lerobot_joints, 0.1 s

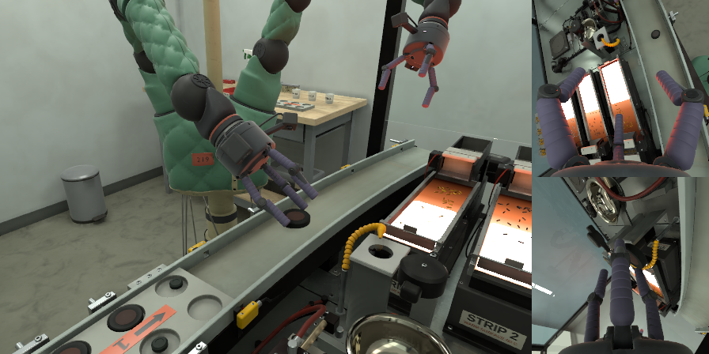R joints -14 40 41 50 59 17 -5, 739 133 114, 53 63 -57, -37 -44 -82, 53. L joints 38 3 16 95 38 53 72, 507 409 240, 53 -47 -70, -69 -73 -3, 102. Torso joints 344. Camera 1196 27 369, -91 11 -41, 12 99 1
{"right_j1.pos": -14.0, "right_j2.pos": 40.4, "right_j3.pos": 41.3, "right_j4.pos": 50.2, "right_j5.pos": 59.4, "right_j6.pos": 17.3, "right_j7.pos": -5.5, "right_grip.pos": 52, "left_j1.pos": 38.4, "left_j2.pos": 3.2, "left_j3.pos": 15.6, "left_j4.pos": 94.8, "left_j5.pos": 37.7, "left_j6.pos": 53.5, "left_j7.pos": 71.9, "left_grip.pos": 100, "t1.pos": 343.7}

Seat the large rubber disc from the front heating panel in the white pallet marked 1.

{"right_j1.pos": -8.1, "right_j2.pos": 40.1, "right_j3.pos": 40.9, "right_j4.pos": 49.2, "right_j5.pos": 58.9, "right_j6.pos": 18.7, "right_j7.pos": -6.6, "right_grip.pos": 46, "left_j1.pos": 38.4, "left_j2.pos": 3.2, "left_j3.pos": 15.6, "left_j4.pos": 94.8, "left_j5.pos": 37.7, "left_j6.pos": 53.5, "left_j7.pos": 71.9, "left_grip.pos": 100, "t1.pos": 343.7}
